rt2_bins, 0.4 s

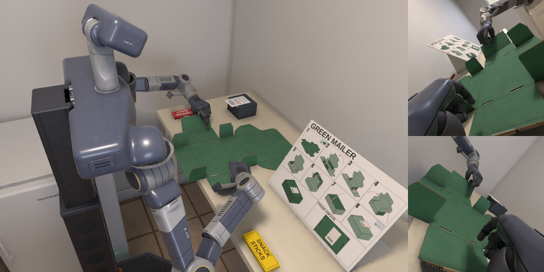R 421 -48 43, 12 41 -90, 26 87 43, 43, tips 15 7 119, 15 87 120, 6 44 74, -10 40 66, -21 39 60. L 458 345 44, 10 -41 -91, -21 88 -42, 43, tips 15 -7 119, 15 -86 120, 6 -44 74, -10 -40 66, -21 -39 60. Base. Camera -25 -803 881, 32 74 -59, 92 -38 2

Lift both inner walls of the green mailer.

0 128 135 138 133 126 128 141 128 128 128 128 128 128 128 128 128 128 128 128 128 128 128 127 121 138 121 127 128 141 128 128 128 128 128 128 128 128 128 128 128 128 128 128 128 128 128 128
